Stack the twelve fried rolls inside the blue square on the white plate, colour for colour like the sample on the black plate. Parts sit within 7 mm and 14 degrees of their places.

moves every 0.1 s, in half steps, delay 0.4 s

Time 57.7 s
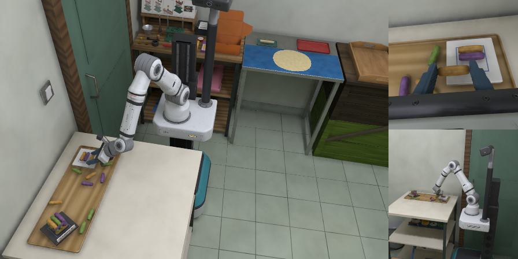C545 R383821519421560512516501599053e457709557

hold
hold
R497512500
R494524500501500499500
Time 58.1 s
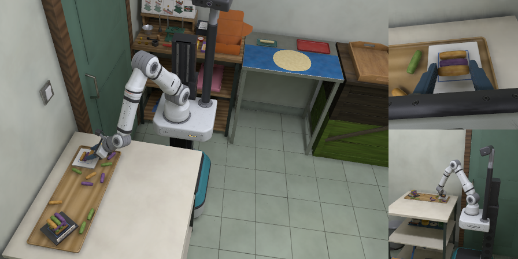C545 R381823525422562514518501598053e455708559

R494526500
R496520502
R499512501
R499506501500500500515
hold
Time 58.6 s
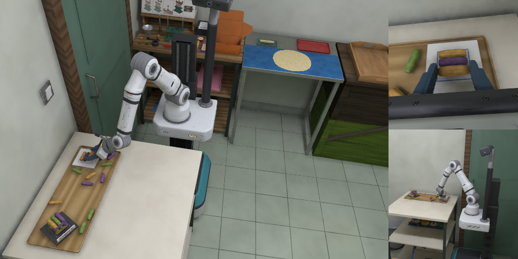C545 R380826525423562514518500598053e453711556

hold
hold
hold
hold
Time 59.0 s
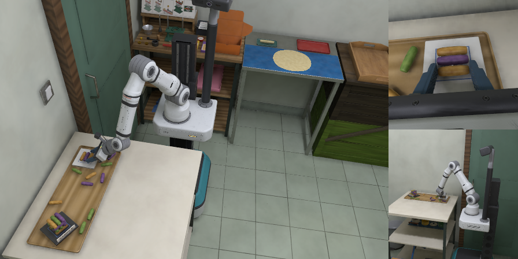C545 R380828525423562514518500598057e452712556

R498480496500498500496
R494464492500496497500
R492464490499488489500
R491476489502480480500
R491482486502474477500
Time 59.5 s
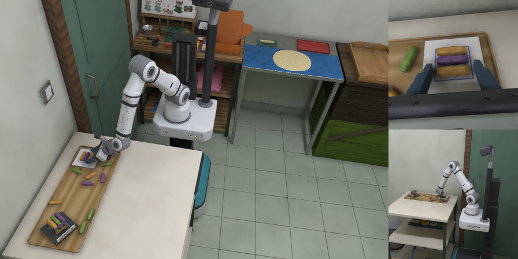C545 R380828525423562514518500598068e452711556

R489486482502472477500
R491492481500468479500
R489494479498466482500
R489496482498466485500
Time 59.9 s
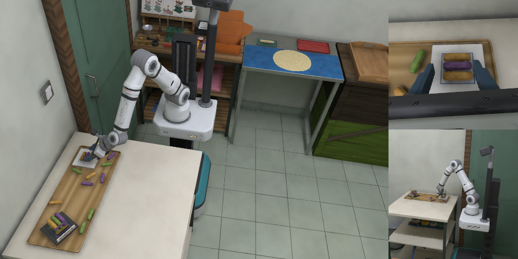C545 R378822523428569507507497600064e454706564

R489498482497464486500
R491500481495464490500
R489500482494464492500
R489500482494462495500
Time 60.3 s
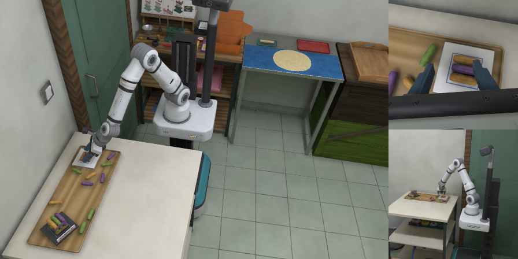C545 R376820518440579490481498598064e453704569

R488500481493462499500
R488502481492462503500
R488502481490464505500
R489504482489464506500
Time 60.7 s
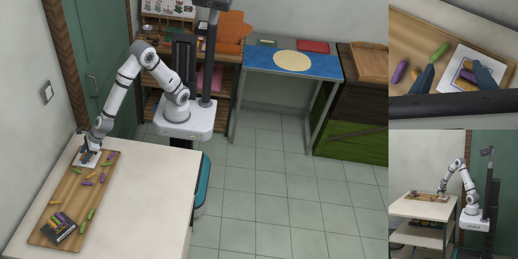C545 R374820515449582475459502591064e449703573

R489506482489464509500
R489508482488466513500
R488510484488468516500
R488512486488472516500
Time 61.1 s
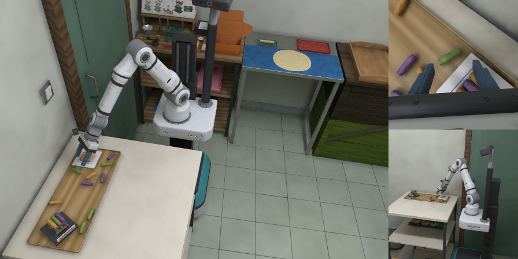C545 R372820511457579457436506576064e445705575

R490512488491474516500
R492512490492480515500
R495510493493486510500
R498506496
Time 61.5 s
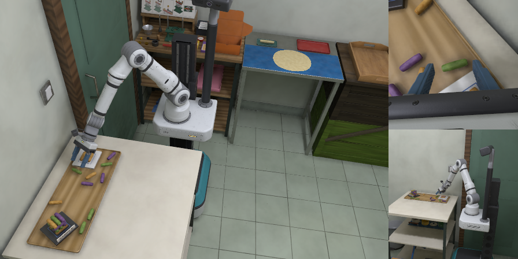C545 R369823507462570439417504556064e438709575

R499502499499498501500
hold
hold
R500514497
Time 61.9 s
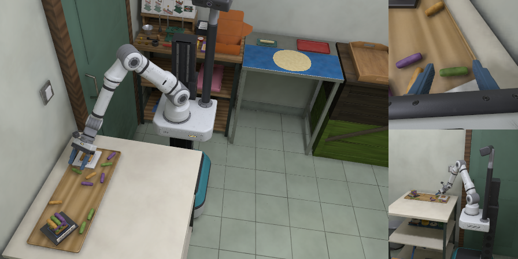C545 R368825505464565433412500547064e434712574

R498526493
R498528493
R498518496500500500487
R499510499
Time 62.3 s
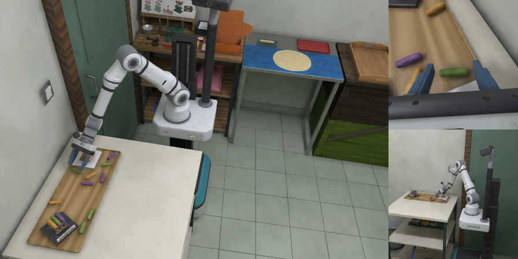C545 R368826505464564432412500547064e434712573

R499506499
hold
R500502500
hold
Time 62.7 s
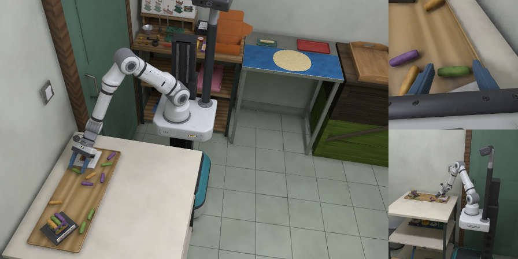C545 R367830504464565432412500547057e431715571

hold
hold
hold
hold
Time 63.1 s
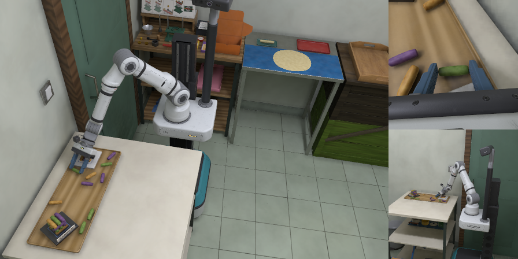C545 R367831504464564432412500547051e431715571

R505480510499498501500
R509458522499494501500
R516438539497484506500
R522438550496472507500
R528460561499468501500
R530484568503468497500
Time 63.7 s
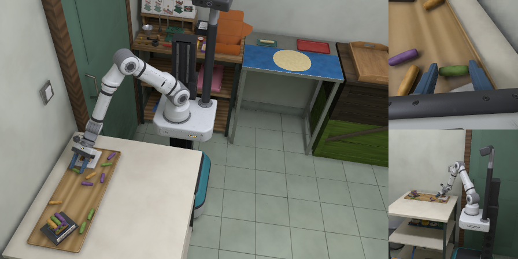C545 R368828505465564432411500546051e433713574

R528500564503474494500
R522502550503484494500
R513502528503492497500
hold
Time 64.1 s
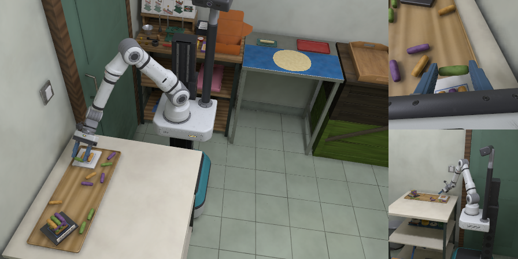C545 R373818516476562426404498529051e436706585

hold
hold
hold
R498508493
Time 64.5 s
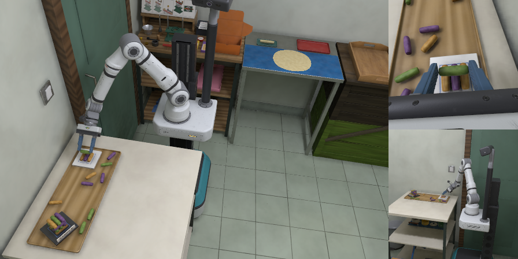C545 R376818525486564425402499518051e436706589

R495516485
R493520480
R495518482
R497514486499500499500
R498512487
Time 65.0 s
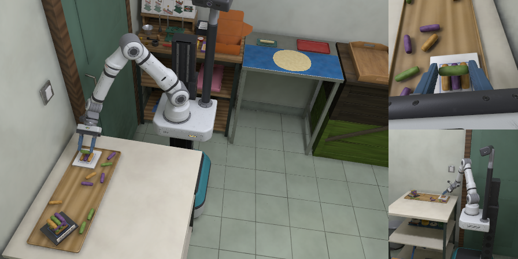C545 R376820523486564425402500518051e434707587

R497508492
R498504496500500500517
hold
hold
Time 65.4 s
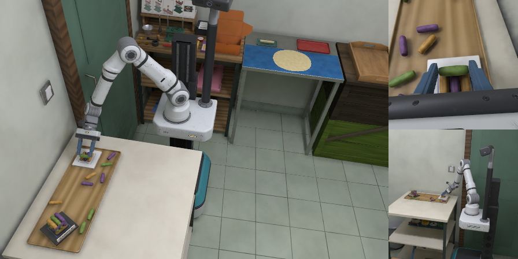C545 R375823520486564424402500518051e432709585

hold
hold
hold
R507478498501498501496
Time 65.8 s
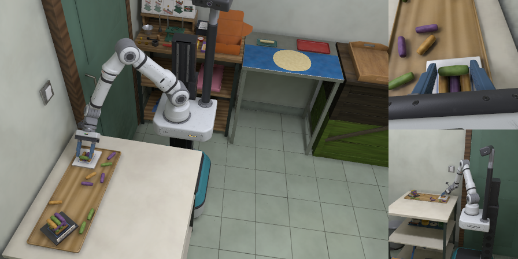C545 R375824520486564424402501518064e431710584

R517458496500496503500
R542450495500488506500
R563460493502478507500
R580480489505470507500
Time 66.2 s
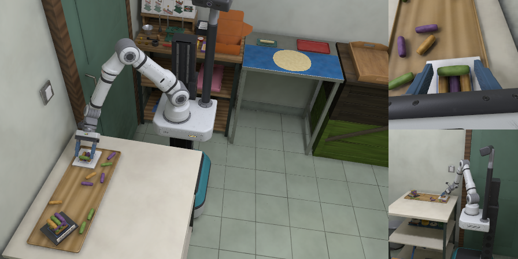C545 R375823519487564425402500518068e432709585

R589504489506466503500
R579530491508468497500
R563546493508472494500
R542548495507480493500
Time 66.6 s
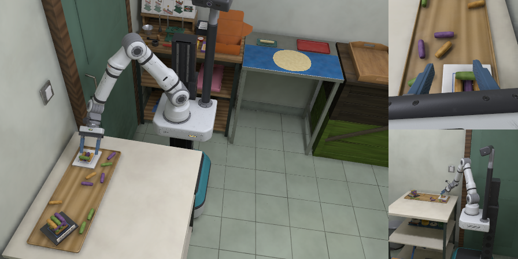C545 R390815518496565424400495501064e441703587

R525540499505488494500
R513524501503494497500
hold
hold
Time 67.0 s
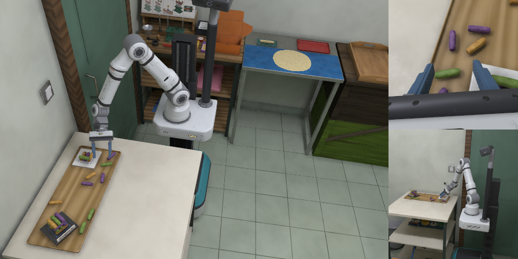C545 R401823517511569429401499483064e440705583

hold
R501514496
R502526491
R502530491
R500520494500500500487
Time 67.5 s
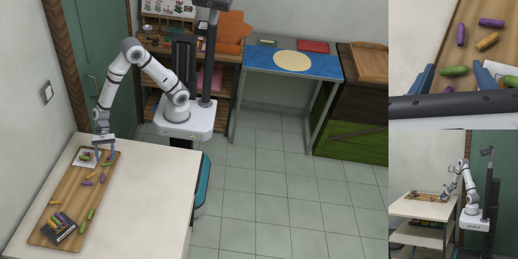C545 R402826517513570429402500482064e438706582

R500512497
R500506497
hold
R500502500500500500496
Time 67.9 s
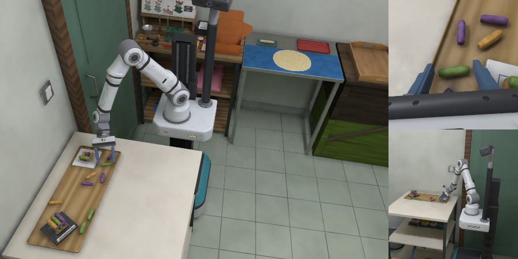C545 R403831515513570429402500482064e435709579

hold
hold
hold
hold
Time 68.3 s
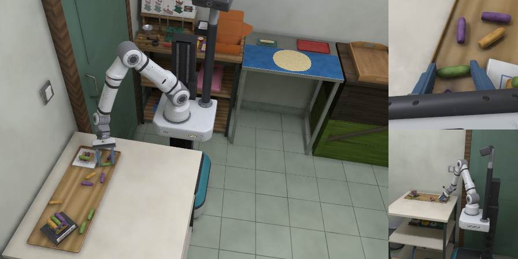C545 R403832515513570429402500482053e434710578

hold
R493478505500502500500
R483456506499504501500
R471432511497512506500
R457424515496522507500
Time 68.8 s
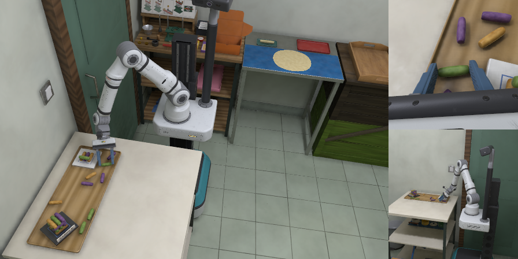C545 R403832515513570429402500482052e434710578

R442436522497530506500
R428462529499536501500
R422492532501534496500
R428512529501530493500
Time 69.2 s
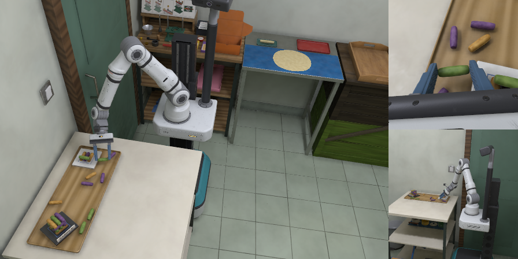C545 R397820517505569427401497490052e441703584

R442522525503524494500
R458520519501516496500
R478510509501508499500
R492504503
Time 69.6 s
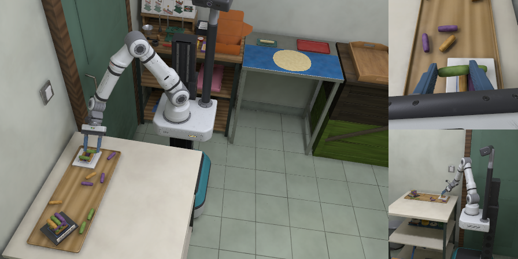C545 R380817524488569428401499516052e441703588

hold
hold
R500512497
R500524494
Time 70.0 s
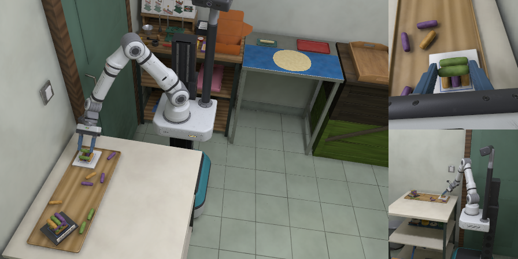C545 R376819525485570430402500521052e438705588

R500526494
R500520494
R500512497
R499506499499502501516
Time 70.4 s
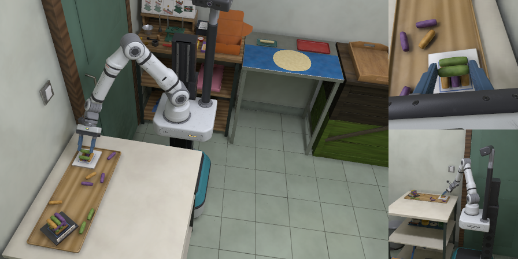C545 R376821525485570430402500521052e436706587

R500500500
R501500501500500500500
R500500500
hold
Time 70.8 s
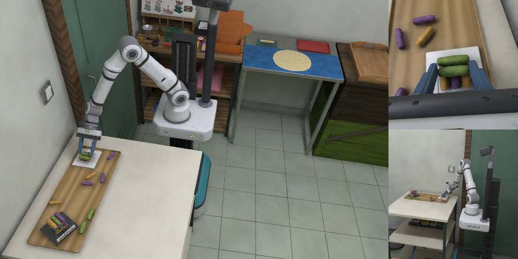C545 R376824524484569430402500522053e434707586

hold
hold
R501480493
R503460481499500501500
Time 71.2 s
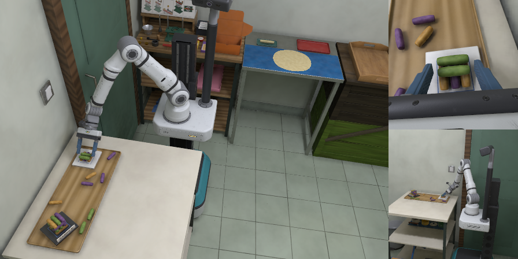C545 R376824524484569430402500522068e434707586

R510450460496496504500
R514456437493494507500
R517470416493492507500
R521486406493492505500
R523504404493492502500
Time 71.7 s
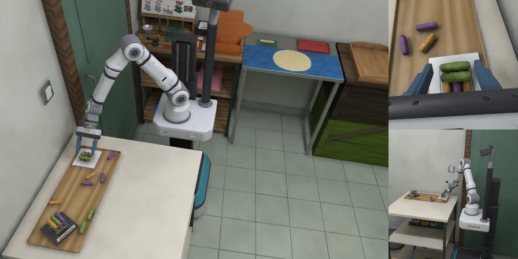C545 R377817518484568428402498520068e438705586

R521520408494494500500
R519534423497496497500
R514544440498496496500
R510544460500498494500
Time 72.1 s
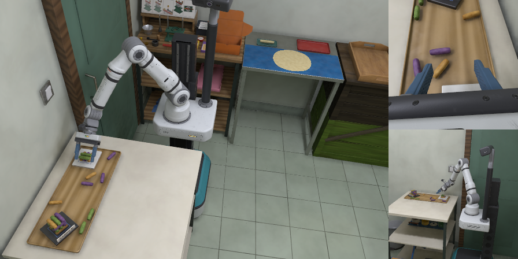C545 R382815499486564424401496515068e440706578

R507536474
R505520488500500497500
hold
R499500501
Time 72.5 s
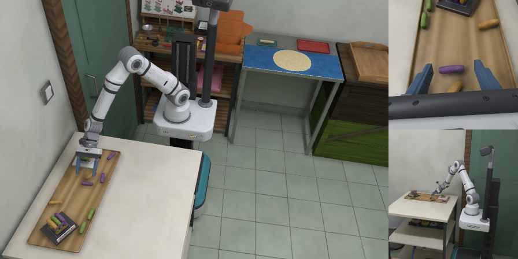C545 R384823488490564424401499513068e437713568

hold
R499502499
R498512496500498500500
R498524493501496501500
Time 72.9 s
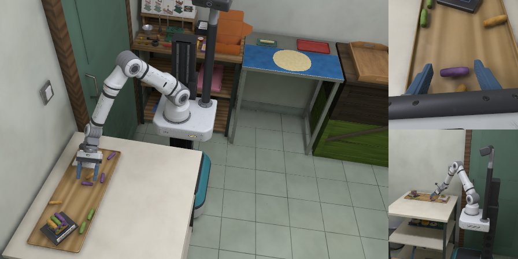C545 R385825486490564424401500513068e435715567

R498526493
R500520494500500500483
R500512497
hold
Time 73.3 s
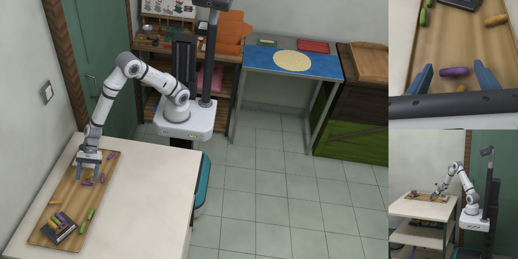C545 R385828486491564424401500512068e434716565

R500502500
hold
R500502500
hold
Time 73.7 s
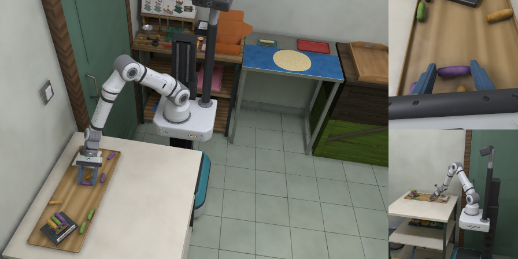C545 R384831485491564424401500511054e433718564

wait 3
R498480511
R495458526499500501500
R493434543496500504500
R490428558496500507500
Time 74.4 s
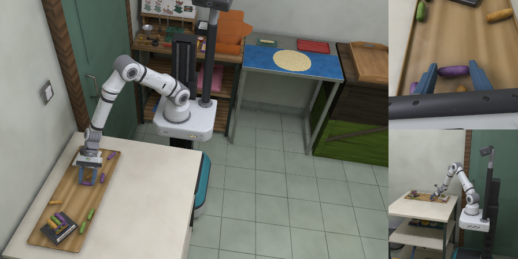C545 R385831485491564424401500512052e433718564

R488436576496500507500
R486452593
R485478603501502501500
R484500607503504497500
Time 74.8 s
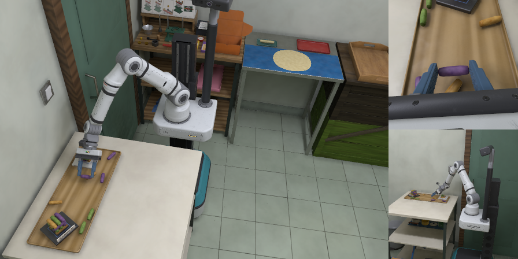C545 R383818495489562422401497512052e437711572

R485516600503506494500
R486524590503508494500
R490522570503506494500
R494518551503506494500
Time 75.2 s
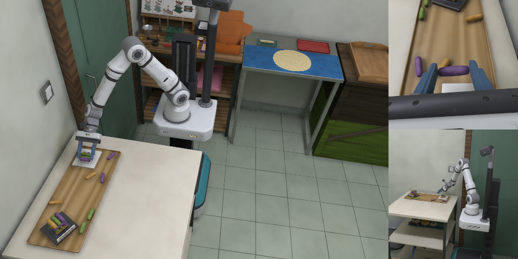C545 R380814514487562423401496513052e439705584

R494510527
hold
hold
hold
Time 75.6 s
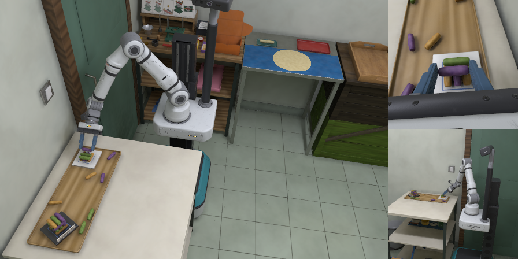C545 R377818529486564424402500518052e436705591

R500512497
R500524494
R500528494
R498520496
R500512497
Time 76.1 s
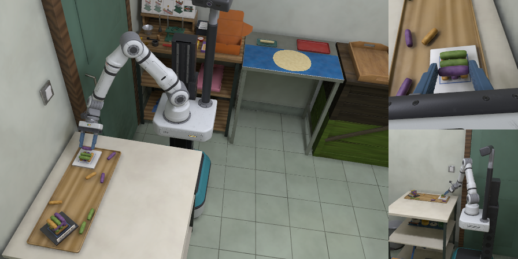C545 R377819530486564424402500519052e435705591

R500506497500500500516
hold
R500500500
hold
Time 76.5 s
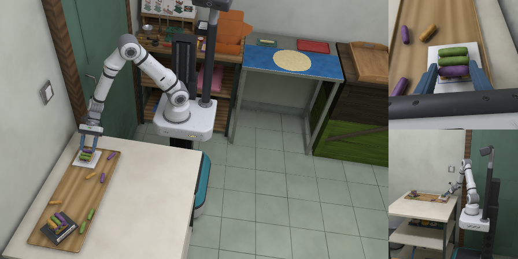C545 R377824529486564424402500518052e432708589

hold
hold
R504480487501500501500
R507462471501502501500
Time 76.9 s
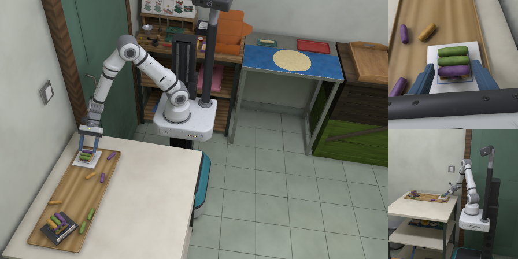C545 R377824529486564425402500518068e432708589

R513452450507508504497
R515454433513514504500
R519464417519522503500
R521480411520528502500
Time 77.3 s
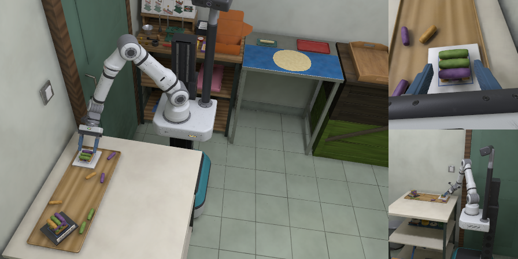C545 R377820526485565425402500519068e435706589

R521492411518532501500
R519498417516534501500
R515500424511536502500
R515502430510536504500
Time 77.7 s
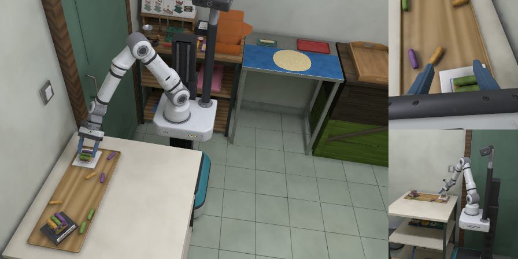C545 R381813510474572436406495533065e448701581

R515500436507538504500
R513498439506538505500
R511498440503538506500
R513498441502536507500
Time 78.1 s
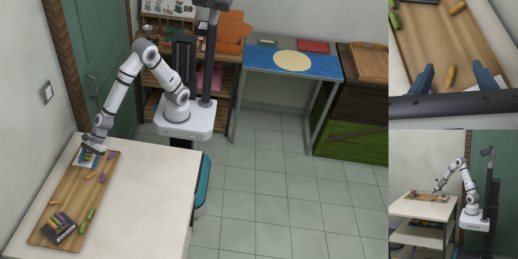C545 R385813494458577452417490555065e454702571

R513498444500536508500
R512498446498536509500
R512500446496536510500
R512502446495536512500
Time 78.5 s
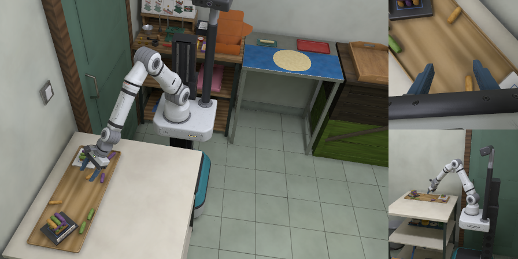C545 R388813481444577468436485575065e458707559

R513506447493536510500
R513510447493536510500
R512514449492536512500
R513518447489536512500
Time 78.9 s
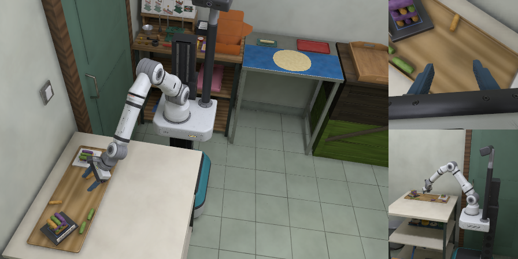C545 R391813470433572482459483590065e461714547

R513522447488534510500
R513528450489534512500
R513532453489532512500
R514534456488528510500
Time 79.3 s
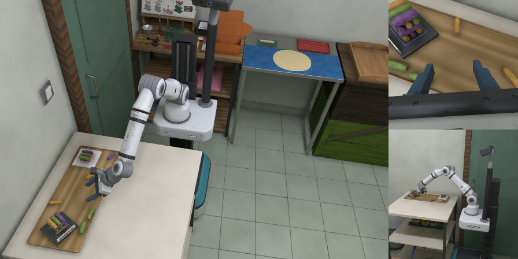C545 R394816457424565499488488599065e463726534

R510528463488520508500
R507522471492514506500
R504512484494508503500
hold
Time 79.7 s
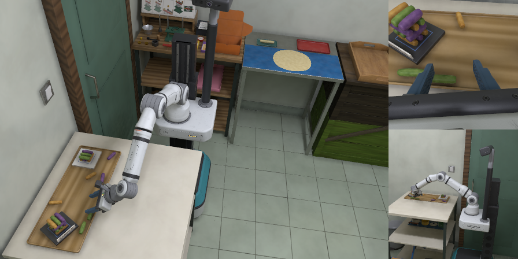C545 R397822449421560510509496599065e465744522

hold
hold
R496512504
R493522510501498501500
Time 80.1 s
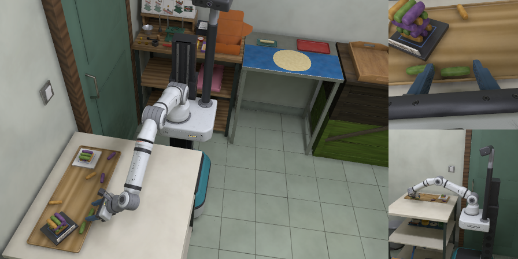C545 R398826445420559513516500599065e466751519

R491524510
R493518505500500500486
R496510502
R499506501
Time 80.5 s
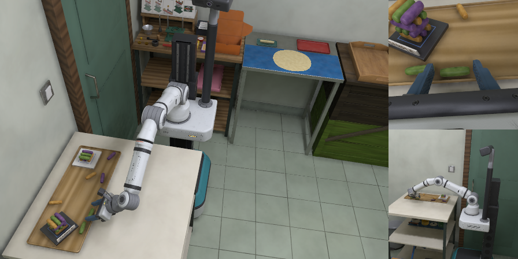C545 R397828446420558512515500599065e465751519

hold
hold
R500502500
hold
